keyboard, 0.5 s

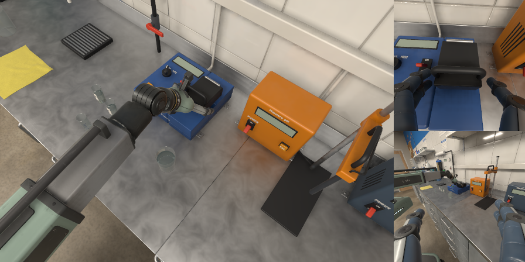R 174 416 -325, -19 19 96, 98 2 19, 126, tips 0 -75 146, 12 74 147, -12 74 147. L 20 612 449, 44 72 54, 77 0 -63, 103, tips 0 61 146, 12 -60 147, -12 -60 147. Camera 721, 4 87 48, 100 -4 0

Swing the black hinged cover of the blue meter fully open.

L> d2 f2 w2
